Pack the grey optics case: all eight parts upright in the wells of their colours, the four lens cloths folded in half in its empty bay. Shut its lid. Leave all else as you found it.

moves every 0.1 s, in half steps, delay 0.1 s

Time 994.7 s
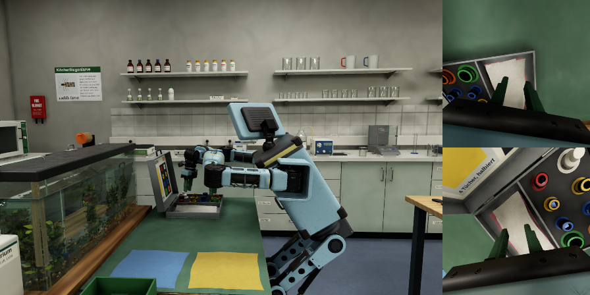C507 R451612660487599500548507587034e507565719 L488612638492600504451500413034e493567558

R529486489501532492500 L505486445498532498500
R531488489501532494500 L507488445498532498500
R535490487501532494500 L508490447498534498500
R541492484499534494500 L508492449498534498500
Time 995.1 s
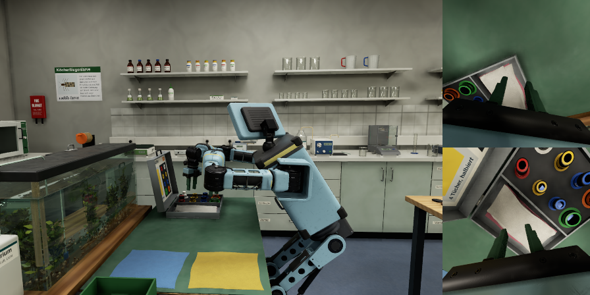C507 R457609658492600504568502573037e507564718 L490609626494600505431500428037e494567546

R545496482498534494500 L506496453498532498500
R551498482498534496500e502496506 L506498455498532498500
R554502479498532496500e502494506 L509502459498532498500e511500463
R558502477498532498500 L511504461496532500500
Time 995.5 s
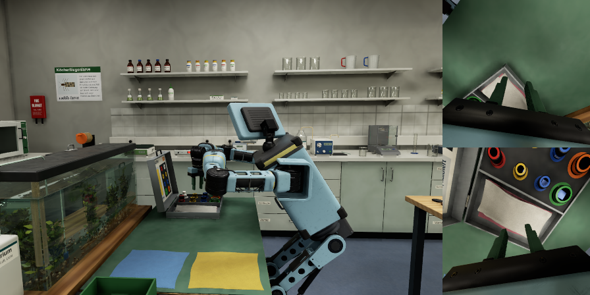C507 R468608654496600504585501553037e507563719 L492608616497600505415500447037e496568537

R560504475498534498500 L509502461496534500500
R560506475498534498500 L509504461496534498500
R558504475496532498500 L509504461496532498500
R560502475496532496500 L509504461496532500500
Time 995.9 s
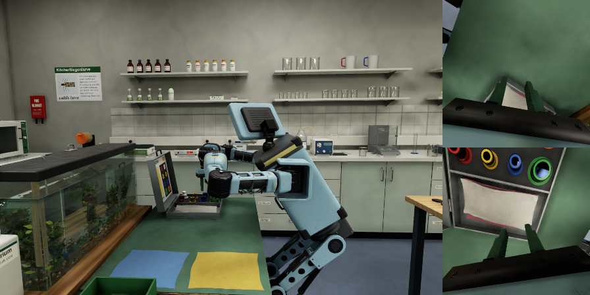C507 R481609649498600503595501530037e507564720 L494609607499600503404500471037e499569529

R560504475498534496500e500492498 L509504463498532500500
R558504475498532498500e497492490 L509504463498532498500
R552504478498530498500e497496492 L507504465496530498500
R544504480498526498500 L505504469496524500500
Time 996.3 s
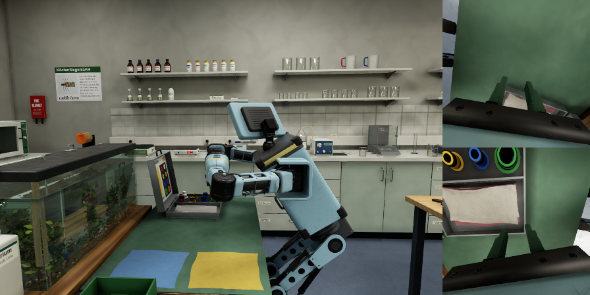C507 R494610643499600501600501506037e507563719 L496610599500600502400500495037e502571523

R531500485498518498500 L504500480498518500500
R519502492498510498500 L503502488498510498500
R510500497 L502500496500504500500
hold
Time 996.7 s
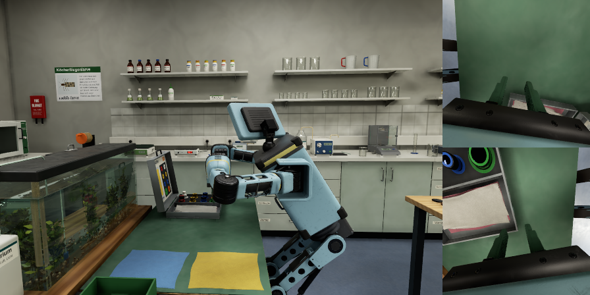C507 R500610640500600500600500494037e507562718 L497610595500600500400500507037e504571520

L500500500500500500500
hold
hold
B500502500
B500504500
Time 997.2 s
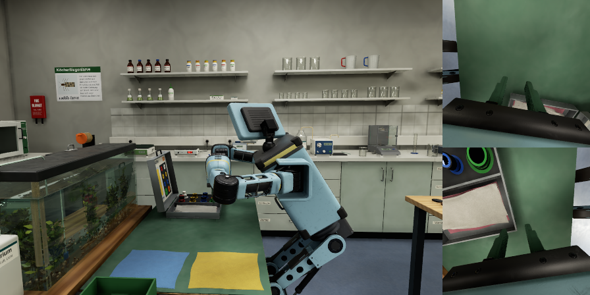C507 R500610640500600500600500494037e506562717 L497610595500600500400500507037e504571520

B500507500
L500500498 B500510500
B500514500
B499516500
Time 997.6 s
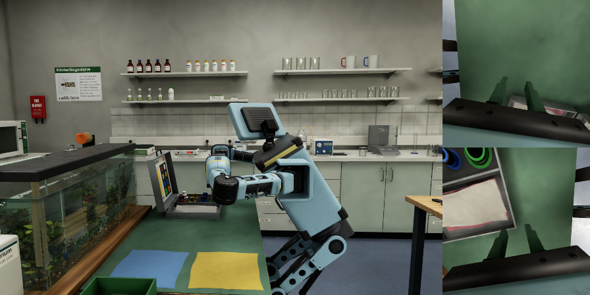C507 R500610636500600500600500494037e506562713 L496610591500600500400500507037e504571515

B499519500
B499521500
B500524500
B500526500
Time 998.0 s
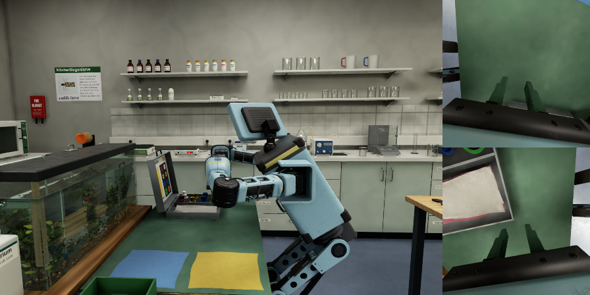C507 R500610627500600500600500494037e506562704 L496610582500600500400500507037e503571506

B499528500
B499530500
B499532500
B499534499
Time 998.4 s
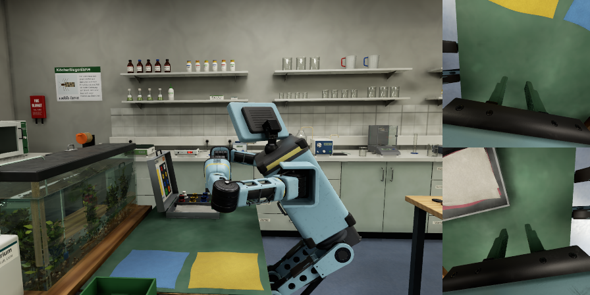C507 R499610614500600500600500494037e506562691 L496610568500600500400500507037e503571493

B499535499
B499536500
B499537500
B499538500
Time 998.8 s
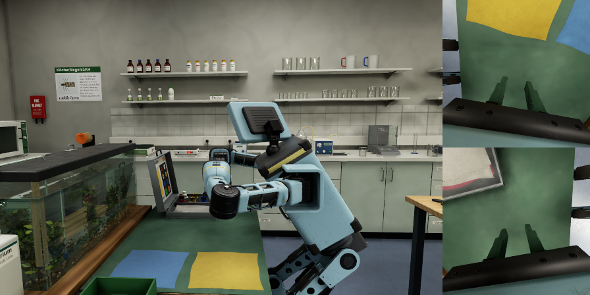C507 R499610598500600500600500494037e505562675 L495610553500600500400500507037e502571477

B499539500
B499539500
B499539500
B499539500
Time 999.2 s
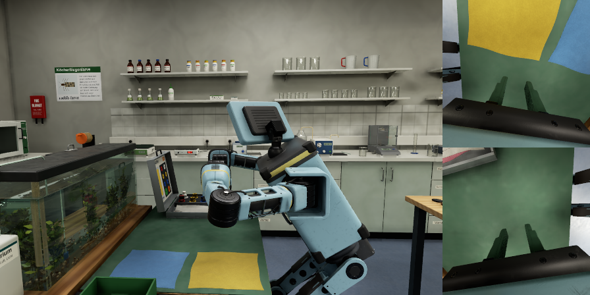C507 R498610581500600500600500494037e504562658 L494610535500600500400500507037e501571460

B499539500
B499539500
B499538500
B499536500
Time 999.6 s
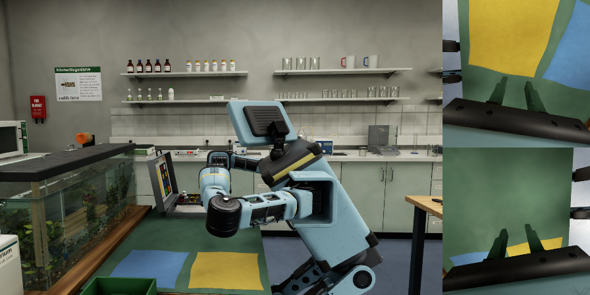C507 R497610564500600500600500494037e504562641 L494610518500600500400500507037e501571443

B500534499
B500534499
B499532500
B499530500
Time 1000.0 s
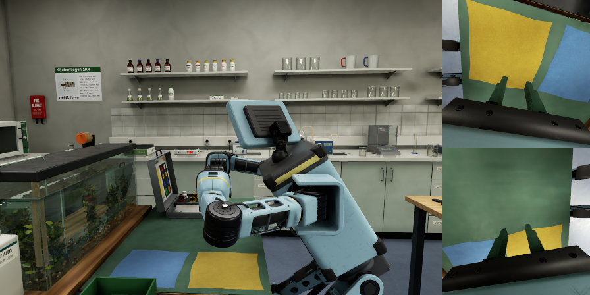C507 R496610549500600500600500494037e503562626 L493610504500600500400500507037e500571428

B499528500
B499526500
B499524500
B500521500
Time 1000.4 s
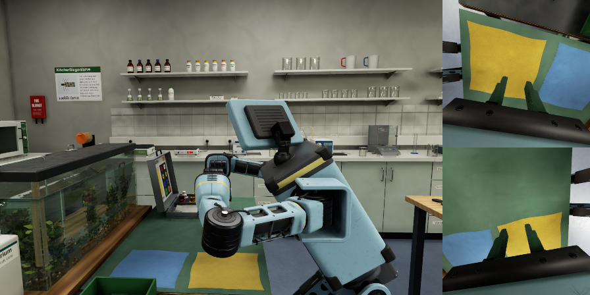C507 R496610537500600500600500494037e503562615 L493610492500600500400500507037e500571417

B500519500
B500516500
B499513500
B499510500
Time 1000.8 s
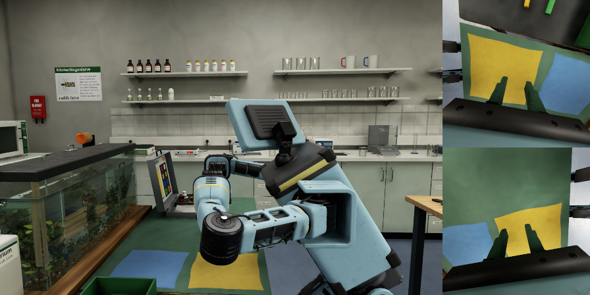C507 R496610530500600500600500494037e503562607 L492610485500600500400500507037e499571410

B500507500
B500504500
hold
hold
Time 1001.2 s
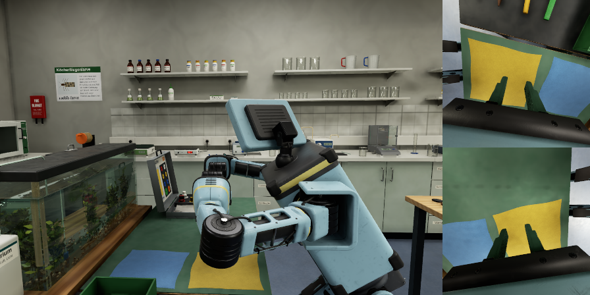C507 R496610528500600500600500494037e503562605 L492610483500600500400500507037e499571407

R504510498 L504510498
R506522496 L508522495
R509540489500498500500 L513540491500498500500
R513554485500496500500 L517554487500496500500
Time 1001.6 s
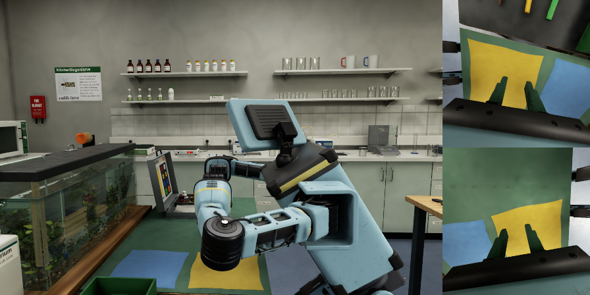C507 R497615527500600500600500494037e502565605 L494615482500600500400500507037e500574406

R517564485500496500500 L521564484500496500500
R517566485 L521566486500496500500
R515564487500498500500 L517564489
R511558491e497528492 L511560491500498500500
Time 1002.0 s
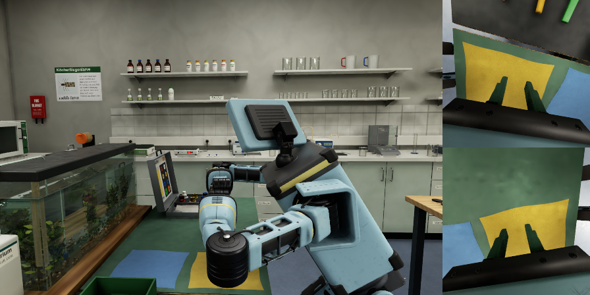C507 R501629524500600500600500496037e501574602 L498629479500600500400500504037e503582402

R505552494e500524496 L508552495
R502544496e500522498 L504544498
R500536500 L502536498
R500528500 L500528500
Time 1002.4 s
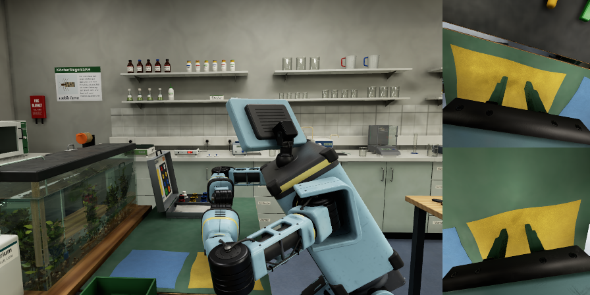C507 R501639523500600500600500497037e500578601 L500639478500600500400500504037e505587401

R500520500 L500520500
R500514500 L500516500
R500510500 L500510500
R500508500 L500508500
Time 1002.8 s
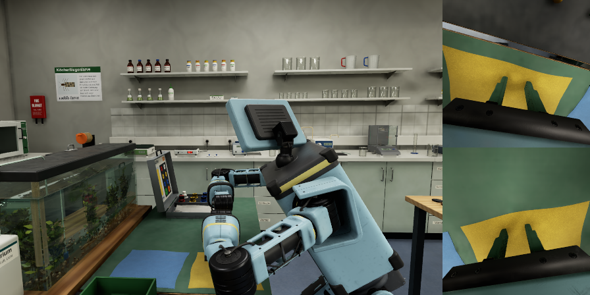C507 R501643523500600500600500497037e501581600 L500643478500600500400500504037e506589401

hold
R500504500
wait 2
R500504500500500500494 L500502500500500500494
hold
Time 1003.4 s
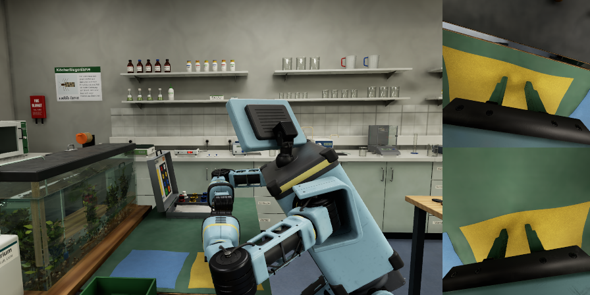C507 R501643523500600500600500497035e501581600 L500643478500600500400500504037e506589401

hold
hold
R500504500500500500492 L498502500500500500492
hold
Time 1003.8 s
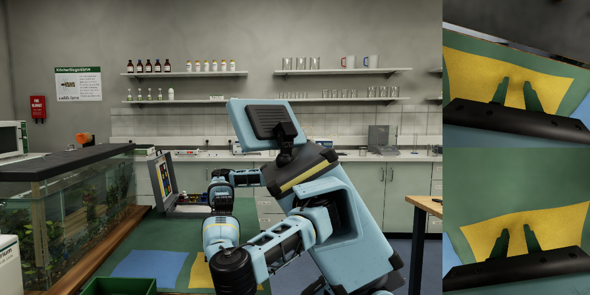C507 R502643523500600500600500497025e501581600 L500643478500600500400500504025e506589401

hold
hold
R498504500500500500493 L498502500500500502493
hold
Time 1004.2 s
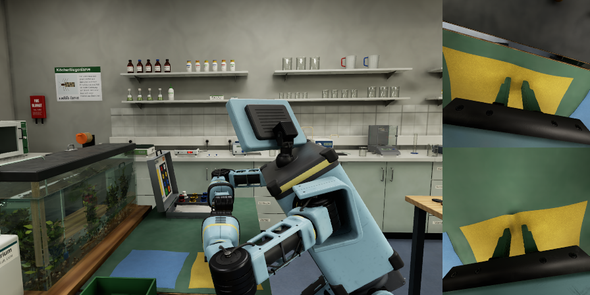C507 R502643523500600500600500497017e501581600 L499643478500600500400500504017e506589401

L500502500500500500500
hold
R500504502500500500493 L500502500500500500493
hold
hold
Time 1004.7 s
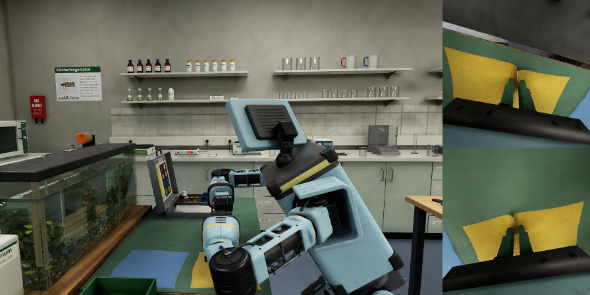C507 R501643523500600500600500497011e501581600 L499643478499600500400499504010e506589401

hold
R498504500500500500494 L500502500500500500495
R498504502500500500494 L500502500500500498495
R500504502
L502502500500500500500
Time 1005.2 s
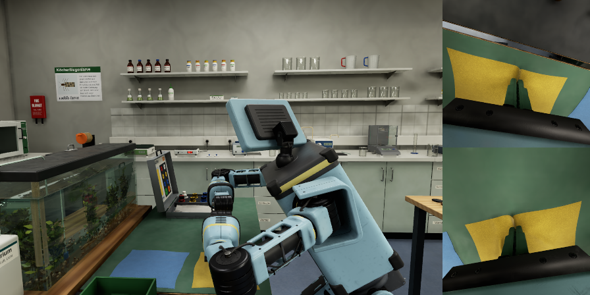C507 R501643523500600499600500497002e501581601 L499643478500600500400500503002e506589401

hold
hold
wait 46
R500500502 L500498498
R500492502 L500490498
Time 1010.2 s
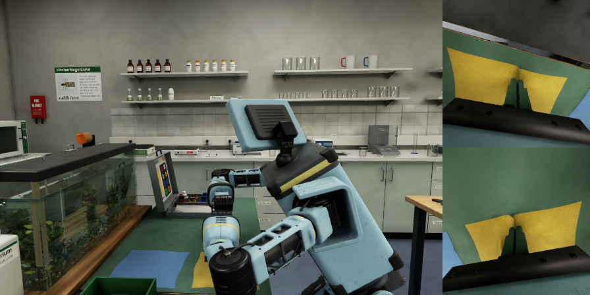C507 R501643523500600499600500497002e501581601 L499643478500600501400500503002e506589401

R500478502 L500478500e496482498
R500466502 L502466500
R502458500 L500458498
R500454500 L500454498
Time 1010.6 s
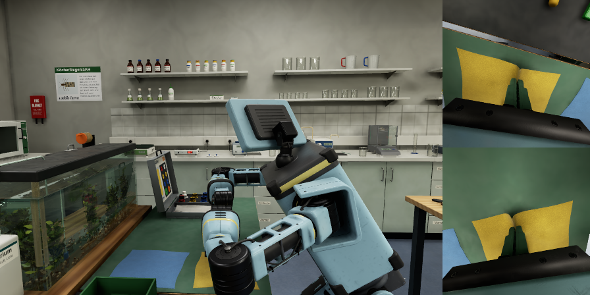C507 R501636523500600500600500497002e500577601 L500636478500600501400500504002e505585401

R500452500 L500452500
R500452502 L500452500
R498450502500498500500e500468502 L500450502
R494448502500496500500e502462504 L500448502500498500500
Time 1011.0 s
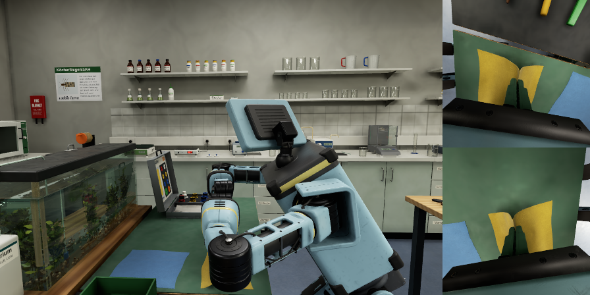C507 R501625523500600499600500498002e500571601 L499625478500600501400500503002e504580401

R492446505500494500500 L500446502500494500500
R490446505500494500500 L500446502500492500500
R488450505502492500500 L500450504498492498500
R482450506502490500500 L497448508500490498500
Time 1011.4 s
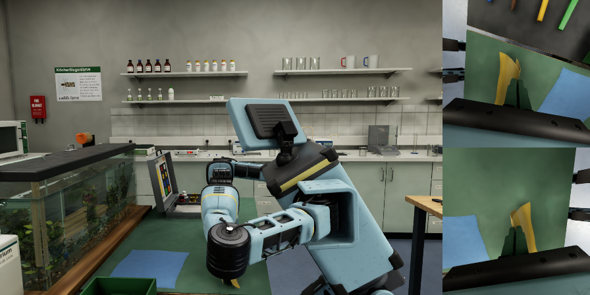C507 R499613524500600499600500503002e501564602 L499613479500600500400500498002e502573403

R468454507500482500500 L495454514500484500500
R455462508500474500500 L492462521500476500500e489456517
R449476508502470500500 L490476525500470500500e490454523
R444484507502468502500 L488484527500468500500e490468521
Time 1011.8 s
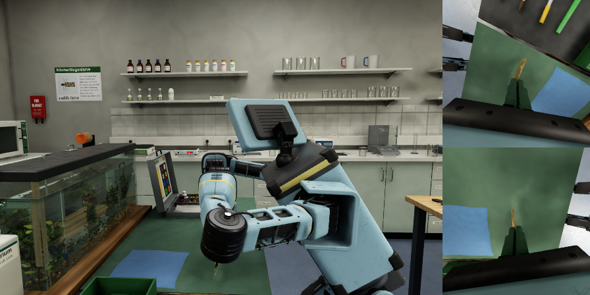C507 R490605526500600500598500520002e501562602 L498605483500600500402500481002e500565407

R442488507502468504500 L488488529500468500500
R442492507502468502500 L488492527500468498500
R442492507500468502500 L488492527500466498500
R442492507500468502500 L488490529502466500500
